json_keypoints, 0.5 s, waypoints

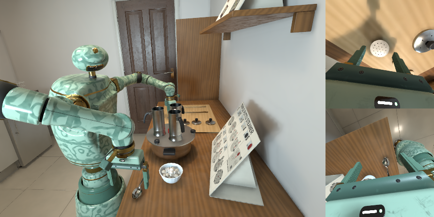R 364 -421 961, 0 0 -100, -99 10 0, 110. L 465 430 874, 0 0 -100, 48 -88 0, 76. Base. Camera 543 -884 1388, -10 94 -33, 99 9 -6
{"right": {"points": [363.4, -421.1, 1081.5, 428.4, -427.3, 961.6, 299.1, -413.8, 961.3]}, "left": {"points": [465.1, 431.0, 994.5, 488.1, 388.1, 874.7, 442.4, 472.7, 874.2]}, "base": [0.0, 0.0, 0.000]}

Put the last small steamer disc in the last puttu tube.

{"right": {"points": [363.5, -421.1, 1081.3, 428.5, -427.4, 961.5, 299.2, -413.9, 961.2]}, "left": {"points": [464.7, 429.7, 968.7, 487.8, 387.0, 848.9, 442.0, 471.6, 848.5]}, "base": [0.2, 0.1, 0.000]}
